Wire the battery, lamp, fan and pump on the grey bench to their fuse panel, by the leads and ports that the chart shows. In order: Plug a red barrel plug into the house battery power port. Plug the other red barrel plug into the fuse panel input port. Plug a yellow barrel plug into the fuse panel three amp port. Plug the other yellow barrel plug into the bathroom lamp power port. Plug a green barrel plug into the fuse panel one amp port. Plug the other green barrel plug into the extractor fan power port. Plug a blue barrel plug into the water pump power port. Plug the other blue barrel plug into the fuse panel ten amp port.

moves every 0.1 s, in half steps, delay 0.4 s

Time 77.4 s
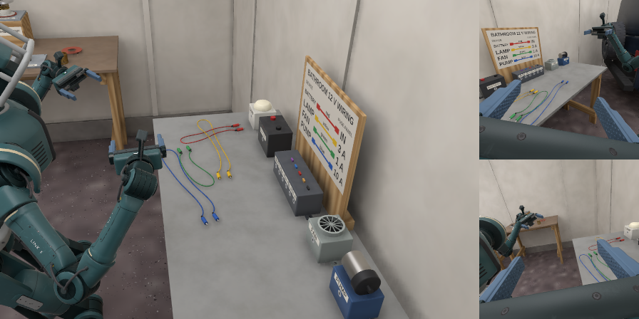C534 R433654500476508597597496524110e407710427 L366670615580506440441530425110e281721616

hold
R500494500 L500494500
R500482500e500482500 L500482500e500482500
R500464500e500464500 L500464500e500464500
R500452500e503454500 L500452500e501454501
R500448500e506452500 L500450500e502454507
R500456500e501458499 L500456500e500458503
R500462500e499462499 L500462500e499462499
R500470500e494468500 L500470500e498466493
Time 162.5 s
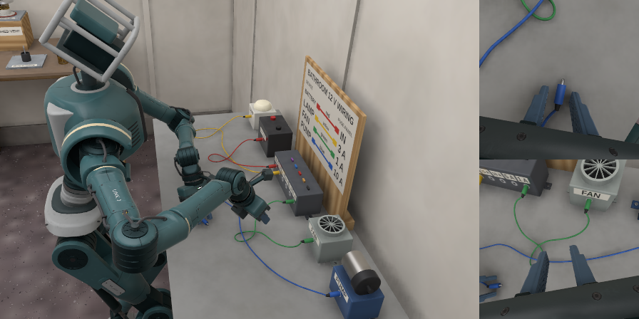C534 R519704482541584536567500425032e452653402 L478740517526591466421500439032e449698609

hold
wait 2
L503480503500496500500
L511458508500490500500
L530442521500474500500
L553438535500460500500
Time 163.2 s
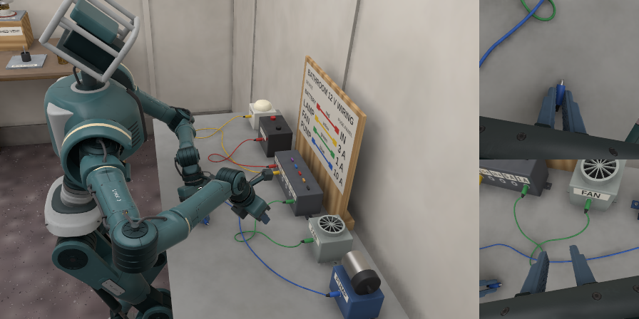C534 R519704482541584536567500425032e452653402 L478740517526591466421500439011e449698609

L574442547501450501500
L591452558501444501500
L598466562500444500500
L601478565501444499500
L603488564503442500500
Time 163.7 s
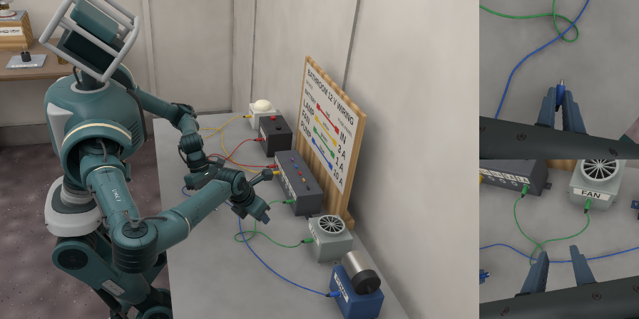C534 R519704482541584536567500425032e452653402 L486727523533590473437499422011e451694609

L603498561501442501500
L601510557500446500500
L594520550500450500500
L578530537501462499500
L563536525501478499500
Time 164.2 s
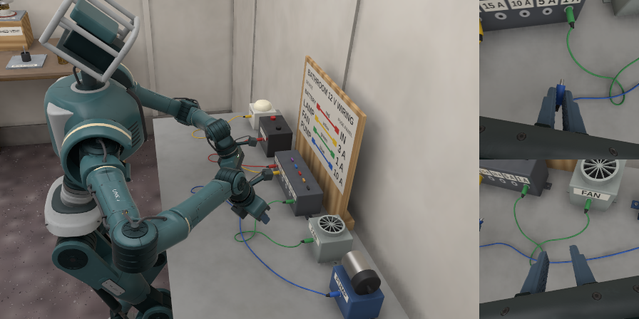C534 R519704482541584536567500425032e452653402 L513719540542591494486500401011e455689608

L543534514
L527528507500498497500
L513516501
L503506500500500500500
hold
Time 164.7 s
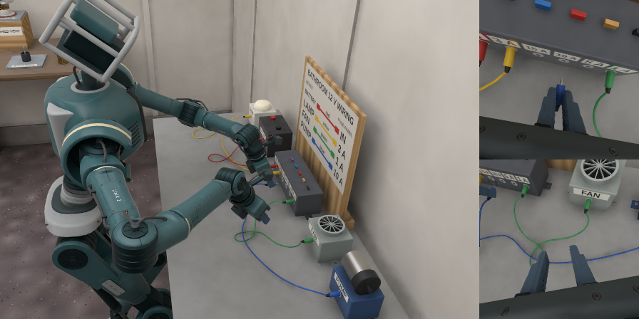C534 R519704482541584536567500425032e452653402 L534726552541591509521500402011e460686601

L500500500
hold
L504500501
L510502501
L510502501
L510502501
L510502501
